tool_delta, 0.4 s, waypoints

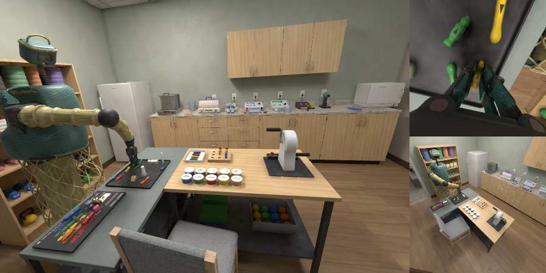R -683 697 1394, 0 100 0, -99 0 15, 18. Base. Camera 712, -2 33 94, 100 6 0

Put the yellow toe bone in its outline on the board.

R500500495500500500488 B500500500
